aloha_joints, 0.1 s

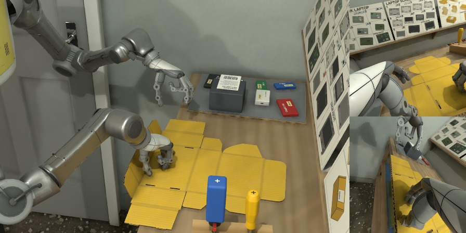R joints 28 16 -49 105 26 -69 11, 549 69 19, 1 0 -100, 61 79 1, 37, tips 14 24 134, 25 77 135, 7 77 135, -10 43 71. L joints 4 36 -14 128 28 -68 43, 560 295 117, 15 -37 -92, -99 -4 -15, 69, tips 12 -8 134, 26 -93 135, 7 -94 135, -11 -43 72. Torso joints 824. Base. Camera 809 -995 880, -16 83 -53, 98 18 -1
[0.076, 0.629, -0.237, 2.226, 0.484, -1.188, 0.749, 0.67, 0.012, -0.008, 0.134, 0.026, -0.093, 0.135, 0.007, -0.094, 0.135, -0.011, -0.043, 0.072, 0.482, 0.283, -0.863, 1.824, 0.457, -1.196, 0.200, 0.35, 0.014, 0.024, 0.134, 0.025, 0.077, 0.135, 0.007, 0.077, 0.135, -0.010, 0.043, 0.071, 0.824, 0.000, 0.000, 0.000]

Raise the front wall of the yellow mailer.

[0.154, 0.642, -0.219, 2.118, 0.620, -1.193, 0.769, 0.67, 0.012, -0.008, 0.134, 0.026, -0.093, 0.135, 0.007, -0.094, 0.135, -0.010, -0.043, 0.071, 0.479, 0.284, -0.871, 1.814, 0.448, -1.177, 0.197, 0.35, 0.014, 0.024, 0.134, 0.026, 0.077, 0.135, 0.007, 0.076, 0.135, -0.010, 0.043, 0.071, 0.824, 0.000, 0.000, 0.000]
